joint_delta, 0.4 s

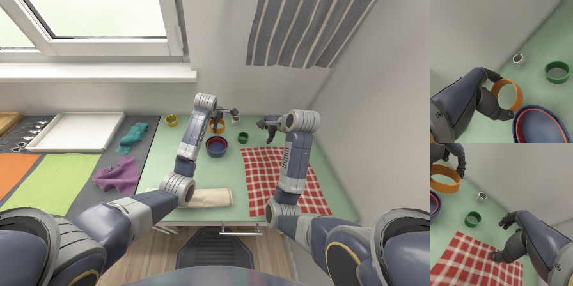R joints 4 27 3 107 3 -93 -6, 530 -231 932, 6 0 -100, 100 0 6, 65, tips 14 7 124, 24 87 126, 6 87 126, -10 40 66, -22 39 60. L joints -26 47 7 66 -8 -76 4, 629 -11 895, 0 0 -100, -97 26 0, 78, tips 15 -2 125, 23 -96 127, 6 -94 125, -10 -42 56, -22 -42 51. Torso joints 565. Base. Head 0 53. Camera 108 -1 1419, 60 0 -80, 0 -100 0

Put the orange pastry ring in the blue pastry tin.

R500500500500500500500501t500500500i500500500m500500500r500500500l500500500 L473429495620487445531485t500486500i500502500m500514499r500500500l500500500
